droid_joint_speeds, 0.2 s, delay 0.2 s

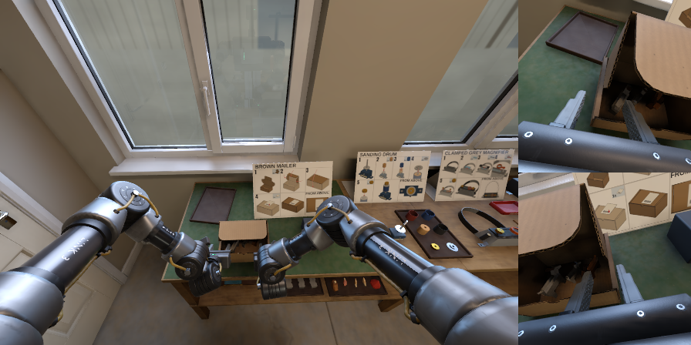R joints 65 -2 -130 90 -56 -82 5, 509 -43 112, 85 3 -53, 3 -100 0, 38. L joints 74 13 -142 104 -16 -78 -23, 508 149 115, 79 -1 -62, 0 -100 1, 59. Torso joints 930. Base. Camera 135 -2 833, 76 -2 -65, -2 -100 0

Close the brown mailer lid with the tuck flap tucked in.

[0.71, -0.06, -0.63, 0.69, 0.75, 0.52, -0.27, 0.66, 0.49, 0.02, -0.25, 0.50, 0.02, 0.38, -0.07, 0.31, -0.001, 0.000, 0.000, 0.00]
